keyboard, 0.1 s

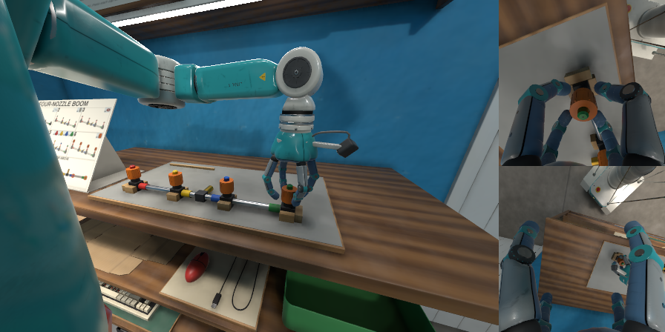R 264 -126 124, 0 100 0, -68 0 73, 126, tips 0 -73 123, 72 0 123, 0 72 123, -72 0 123. L 83 164 306, 0 100 0, 16 0 -99, 44, tips 0 30 123, 28 0 123, 0 -27 123, -28 0 123. Base. Head 47 19. Camera 234, 0 33 95, 100 0 0

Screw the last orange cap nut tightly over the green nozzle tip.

L> z16
